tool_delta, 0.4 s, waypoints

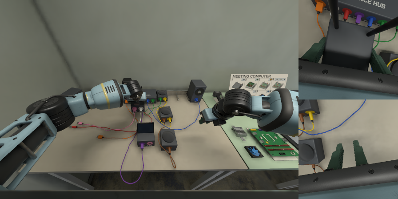R 285 419 320, -4 94 34, 99 0 12, 24. L -78 459 516, -2 86 51, 100 -1 5, 90. Base. Head 0 40. Camera 590, 0 65 76, 100 0 0

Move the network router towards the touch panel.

R499501500 L477502519500500500490 B500500500
